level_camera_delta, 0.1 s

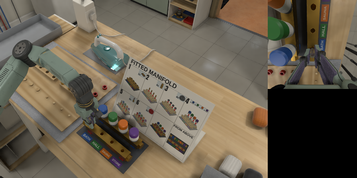R -203 906 577, 0 100 0, -64 0 -76, 12. Base. Camera 981, -1 76 65, 100 1 0

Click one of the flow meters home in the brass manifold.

R500506500500500500488 B500500500
